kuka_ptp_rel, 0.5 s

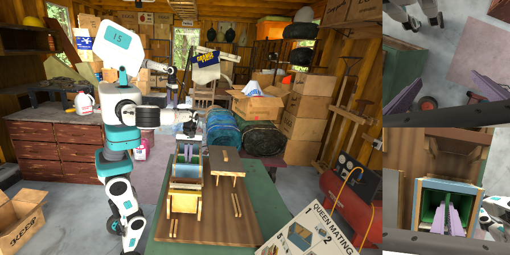R joints 2 106 -8 129 99 -76 -26, 312 -380 123, 0 0 -100, -89 46 0, 7. L joints 139 37 -126 100 -54 82 -131, 439 200 266, 0 0 -100, 0 100 0, 128. Torso joints 394. Base. Camera -101 -1201 689, 42 83 -37, 90 -44 5

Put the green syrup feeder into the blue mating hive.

R: PTP_REL {A1 0.52, A2 0.05, A3 -0.55, A4 0.08, A5 0.13, A6 0.20, A7 0.38}
R: GRIP(24.5)
L: PTP_REL {A1 0.07, A2 0.16, A3 -0.02, A4 0.12, A5 -0.03, A6 0.01, A7 -0.02}
